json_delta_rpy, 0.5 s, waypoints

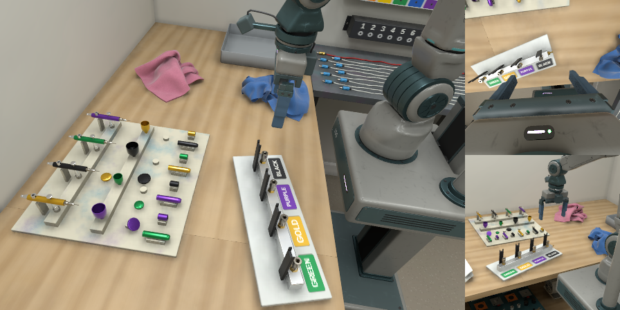R 382 140 1004, 0 0 -100, 0 -100 0, 110. Base. Camera 441 654 1341, 3 -72 -70, -99 -13 9

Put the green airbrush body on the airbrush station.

{"arm": {"position": {"x": 173.1, "y": 16.3, "z": -48.7}, "rotation": {"roll": 0.3, "pitch": -7.8, "yaw": 0.0}, "grip": 0.29}, "base": {"forward": -0.1, "left": 0.0, "turn_left": 0.0}}
